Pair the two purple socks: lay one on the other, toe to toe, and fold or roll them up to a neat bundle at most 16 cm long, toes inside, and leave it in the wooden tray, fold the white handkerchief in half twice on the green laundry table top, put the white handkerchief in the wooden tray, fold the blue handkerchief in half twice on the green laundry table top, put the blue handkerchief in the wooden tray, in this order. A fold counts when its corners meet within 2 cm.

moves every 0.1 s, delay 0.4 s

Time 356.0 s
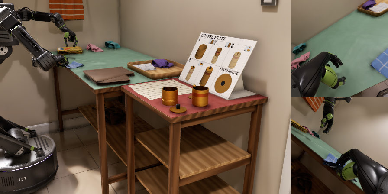C518 R360609764544571555548430552000t516541622i523557624m506556623r490540561l479540555e363580658 L357583822496598479412487454039t515480624i524427626m506426625r490460566l479461559e265527849

Rr500501498
Rt502519492m499491496r499501499l500501499
R501493501r499501499
R504483504498501500500i498488495r499501499e508495508
R507476506496502500500t502520492m499491496r500502499e511493512
R509473507496503500500e510492512
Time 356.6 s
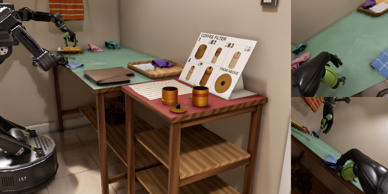C518 R360608764544571555548429552000t516541622i523556625m507556624r490541557l478541552e363579658 L357583822496598479412487454039t515480624i524427626m506426625r490460566l479461559e265527849

R511472505497503500500i499487495e509491511
R513471503498503500500t502520491m499490495e510490509
R516468501499504500500e512488508
R521463499500505500500e513486507
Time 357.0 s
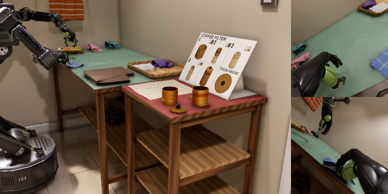C518 R362601766545573552549431554000t516541623i523556625m506556624r490543556l478542551e366577662 L357583822496598479412487454039t515480624i524427626m506426625r490460566l479461559e265527849

R524461498500506500500m500489495e513484506
R524461497500506500500e513482506
R527465496500506500500t502521491e513481502
R533472493500505500500i496487495e512481494
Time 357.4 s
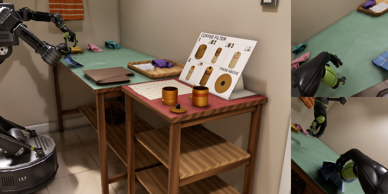C518 R368590768547574548552433553000t516541623i525556625m506556624r490543556l478542551e370573664 L357583822496598479412487454039t515480624i524427626m506426625r490460566l479461559e265527849

R540480489500505499500e510481484
R546490486500505499500e507482477
R549495484501504500500i497486495
R549496484501504500500
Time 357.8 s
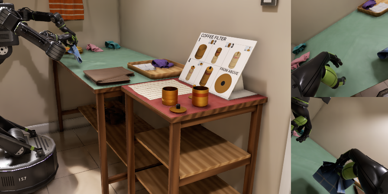C518 R381572767551575543557433548000t516541623i525556625m507555625r490543556l478542551e377564665 L357583822496598479412487454039t515480624i524427626m506426625r490460566l479461559e265527849

R549496484500504500500
R548496484500504500500t502522490
R549496484500504500500m499489494e502486486
R549497484501504499500e502486489
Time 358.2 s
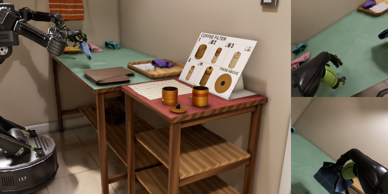C518 R398569762554574540560433544000t516541623i523556626m507555625r490543556l478542551e379558658 L357583822496598479412487454039t515480624i524427626m506426625r490460566l479461559e265527849

R549496484501504499500
R549496484500504500500m498489495
R549496484500504500500
R548496484500504500500
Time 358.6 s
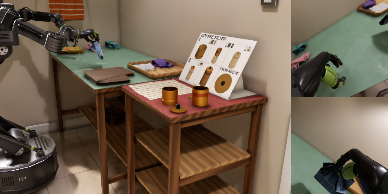C518 R423567754556575536563433540000t516540623i523555626m507555625r490543556l478542551e379551649 L357583821496598479412487454039t515480624i524427626m506426625r490460566l479461559e265527849

R549496484500504499500
R549496485500504499500t503523490
R548496485500504500500e506492511
R548495485500504500500i498486494e508490515
